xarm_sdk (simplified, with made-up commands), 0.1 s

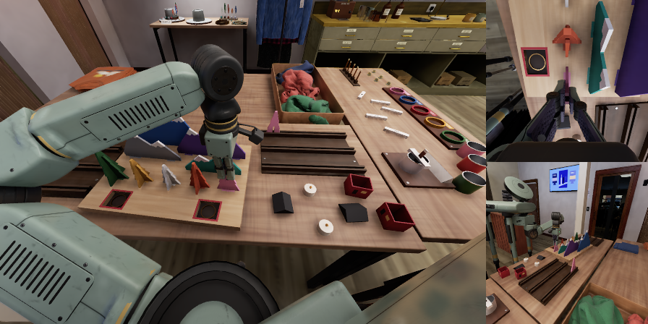R 519 -108 954, 0 0 -100, 86 -51 0, 5. Base. Camera 229 -31 1309, 63 -27 -73, -39 -92 0
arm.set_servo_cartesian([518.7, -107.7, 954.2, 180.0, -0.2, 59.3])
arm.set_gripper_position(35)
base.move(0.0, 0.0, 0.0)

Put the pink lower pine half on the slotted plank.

arm.set_servo_cartesian([518.7, -107.7, 953.2, 180.0, -0.3, 59.3])
arm.set_gripper_position(0)
